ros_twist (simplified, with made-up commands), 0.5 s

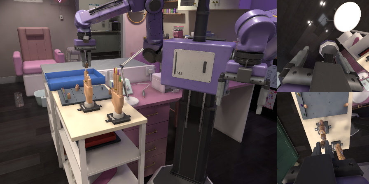R 377 -466 247, 0 0 -100, -86 51 0, 16. L 504 249 244, 0 0 -100, 0 -100 0, 94. Base. Camera 1115 268 475, -81 -47 -35, -51 86 2

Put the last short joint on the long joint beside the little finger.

right_twist: {linear: {x: 0.002, y: 0.006, z: -0.020}, angular: {x: 0.00, y: 0.00, z: 0.00}}
right_gripper: {position: 0.000}
left_twist: {linear: {x: 0.000, y: 0.000, z: 0.000}, angular: {x: 0.00, y: 0.00, z: 0.00}}
left_gripper: {position: 0.094}
cmd_vel: {linear: {x: 0.000, y: 0.000}, angular: {z: 0.000}}
